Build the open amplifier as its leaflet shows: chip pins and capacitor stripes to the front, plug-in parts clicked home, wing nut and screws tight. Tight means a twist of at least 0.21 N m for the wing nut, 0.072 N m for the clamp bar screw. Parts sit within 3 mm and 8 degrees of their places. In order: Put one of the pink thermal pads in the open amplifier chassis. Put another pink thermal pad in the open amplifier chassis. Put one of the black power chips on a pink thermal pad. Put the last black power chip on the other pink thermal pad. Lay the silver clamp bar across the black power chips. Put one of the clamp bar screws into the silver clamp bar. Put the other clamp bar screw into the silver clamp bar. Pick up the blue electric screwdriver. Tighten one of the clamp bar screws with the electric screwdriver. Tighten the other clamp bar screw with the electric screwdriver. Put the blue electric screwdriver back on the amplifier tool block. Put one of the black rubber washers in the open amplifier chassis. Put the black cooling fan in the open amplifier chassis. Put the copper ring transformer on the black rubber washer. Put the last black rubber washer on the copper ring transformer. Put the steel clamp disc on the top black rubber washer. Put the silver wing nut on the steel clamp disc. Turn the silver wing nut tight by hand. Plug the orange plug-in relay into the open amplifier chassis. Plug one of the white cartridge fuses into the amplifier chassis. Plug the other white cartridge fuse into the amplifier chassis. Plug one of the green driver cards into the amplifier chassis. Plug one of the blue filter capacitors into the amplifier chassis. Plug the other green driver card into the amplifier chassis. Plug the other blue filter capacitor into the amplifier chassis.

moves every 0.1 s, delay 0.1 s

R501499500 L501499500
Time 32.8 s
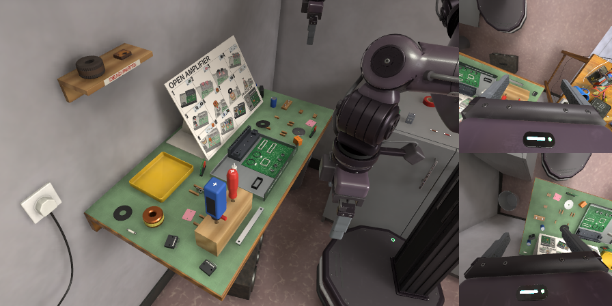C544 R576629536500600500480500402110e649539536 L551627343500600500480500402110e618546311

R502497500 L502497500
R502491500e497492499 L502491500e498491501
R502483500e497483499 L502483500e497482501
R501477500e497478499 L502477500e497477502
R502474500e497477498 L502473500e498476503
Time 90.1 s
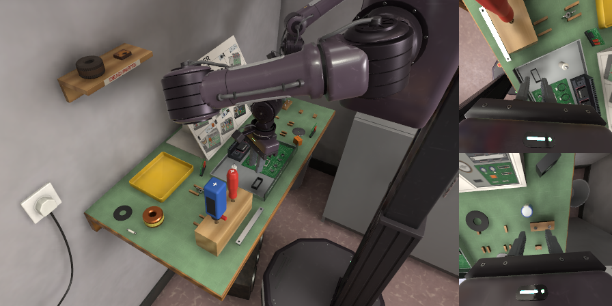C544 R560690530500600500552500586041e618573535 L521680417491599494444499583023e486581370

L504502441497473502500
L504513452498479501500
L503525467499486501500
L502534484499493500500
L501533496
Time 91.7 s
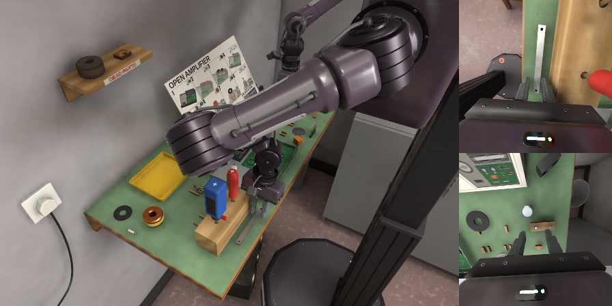C544 R559689530500600500552500586041e618573535 L522699392492599487416500554023e491590348

L500509501
L500506499
L500503499
hold
hold
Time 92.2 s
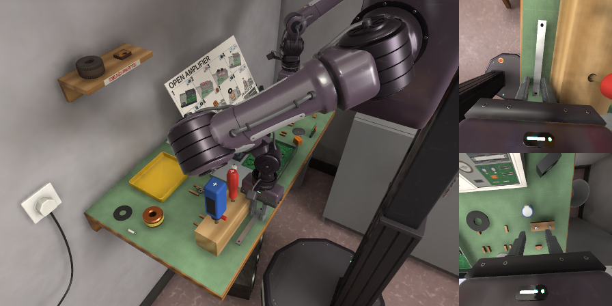C544 R559689530500600500552500586041e618573535 L522702392492599487416500554023e491592349

L501499499500500500485
hold
hold
hold
hold
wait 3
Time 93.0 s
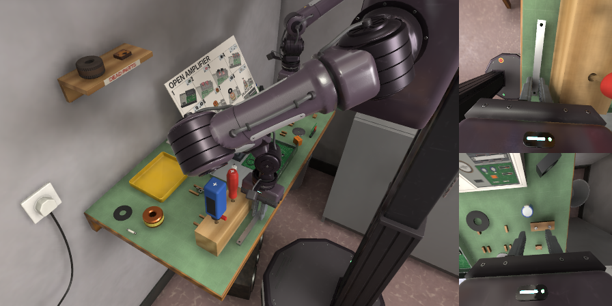C544 R560689530500600500552500586041e618573535 L522702392492599487416500554013e491592350

R502505499500500500484 L502488501
R504511499 L505474505
R503512499 L512463516
R501510500 L521457527500502500500e489488541
R501507500 L525455534500516501500e485474568
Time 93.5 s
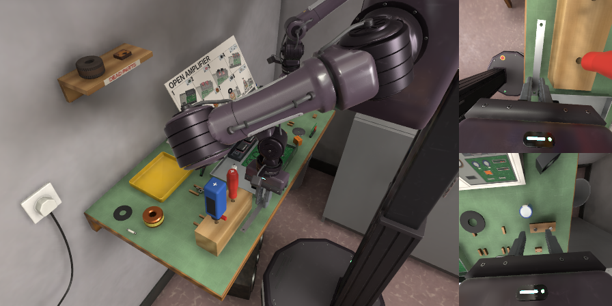C544 R560694530500600500552500586036e617575535 L526690397492599488416500554013e490589351

R501504500 L525456537499532501500e490460584
L524460534499540500500e501448583
R501500499 L522463530499543500500e510444571
L517464526500544500500e515443552
L511464522500543500500e511453526
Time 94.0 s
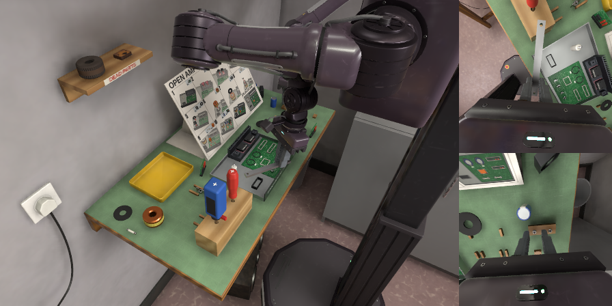C544 R560696531500600500552500586025e616576535 L539668416486599495467500594013e489567392

L495468512500541500500e501463495
L479474505500539500500e489473466
L469487507501540499500e487485455
L467500514500542499500
L471510523500543500500
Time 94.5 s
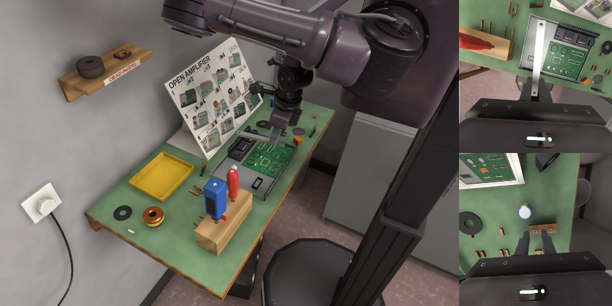C544 R560696530500600500552500586025e616576535 L531655423487599506543500590013e488548387

L479516529501544500500
L483519531501545500500e500504501
L484520532501545500500e502504510
L484520533501545500500e500514509
L483522533501544500500e500520511
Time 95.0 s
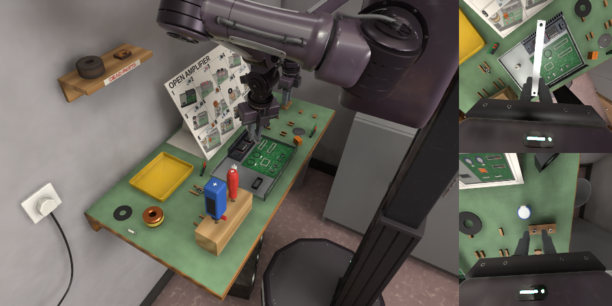C544 R561696530500600500552500586025e616576535 L519665441496599514596500527013e487549383

L482527533501543500500e502528517
L483531532501542500500e503534519
L488535524501535500500e505538516
L493537515501526501500e507535515
L498532505501514501500e506527510
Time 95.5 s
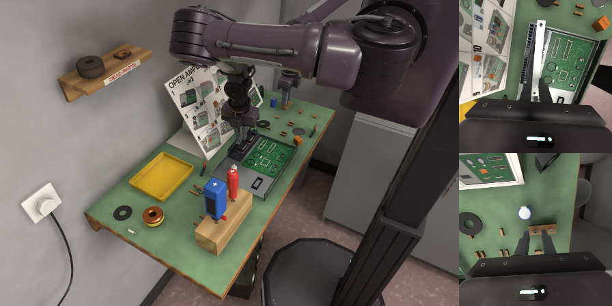C544 R560696530500600500552500586025e616576535 L511682458507599513590499456013e489565391

L501523499e504520503
L502512497e502512500
L500503498500500500500e502505502
L500500498
hold
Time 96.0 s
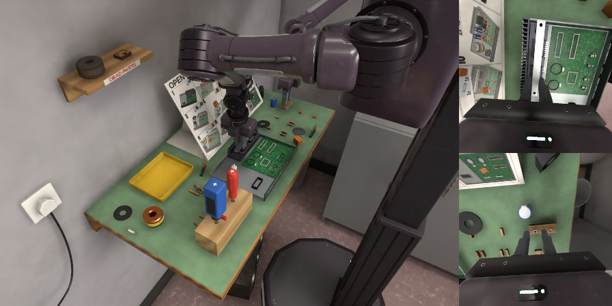C544 R560696530500600500552500586025e616576535 L511691458507599513586500449013e490574394

hold
hold
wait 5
L500500499
L500502500
L500503500
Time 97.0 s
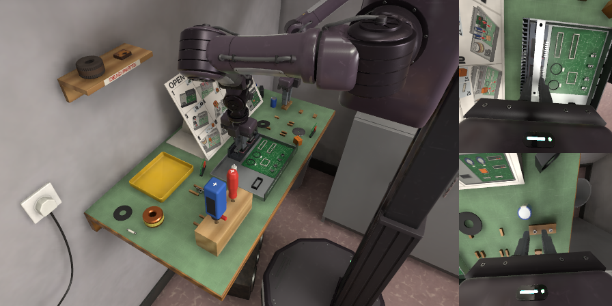C544 R560696530500600500552500586025e616576535 L511691458507599513586500449013e491574394

L501503499
L501504498
L500504498
L500503498
hold
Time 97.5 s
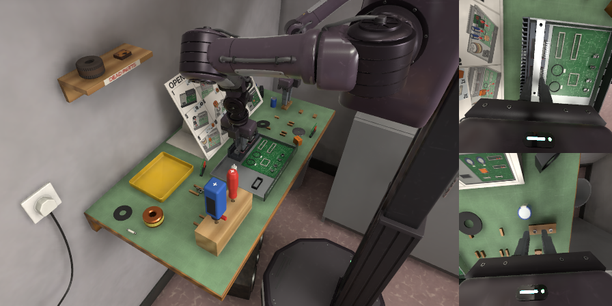C544 R560696530500600500552500586025e616576535 L511693459508599513586500449013e491576394

hold
hold
L501501499500501500500
hold
hold
L501501499499501501500
